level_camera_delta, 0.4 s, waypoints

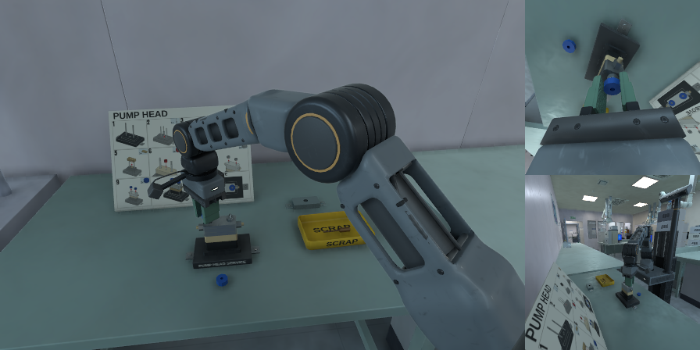R -137 415 562, 0 100 0, -66 0 75, 24. Base. Camera 544, -1 49 87, 100 2 0

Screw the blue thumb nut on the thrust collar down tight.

R500500500501604501476 B500500500
